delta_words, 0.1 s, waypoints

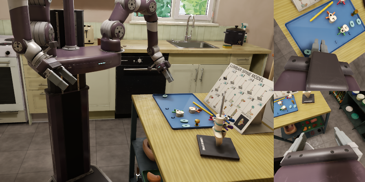R -257 324 884, 77 62 -14, -7 -13 -99, 94. L 239 476 1437, 54 78 -31, -50 0 -86, 10. Base. Camera 627, 2 36 93, 100 -4 0

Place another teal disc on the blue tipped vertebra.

R right 0 L left 12 down 67 away 62 cw 1 close 1 B500500500
